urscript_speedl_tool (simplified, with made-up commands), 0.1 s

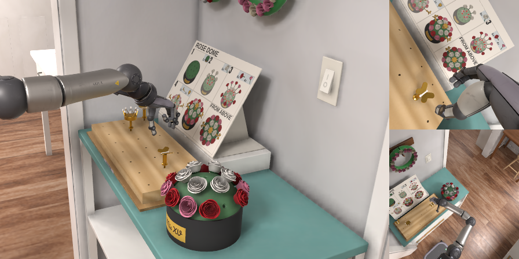R -73 485 1158, 10 99 4, 75 -10 65, 47, tips 13 9 104, 20 69 105, 5 69 105, -8 34 55. Base. Camera 1503, 1 39 92, 100 -3 0

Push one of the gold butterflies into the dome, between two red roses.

speedl(in_tool([0.016, 0.016, 0.128, 0.20, 0.18, 0.48]), a=5)
rq_move(105)
set_thumb([0.000, 0.000, 0.000])
set_index([0.000, 0.000, 0.000])
set_middle([0.000, 0.000, 0.000])
set_ring([0.000, 0.000, 0.000])
set_base([0.000, 0.000, 0.00])
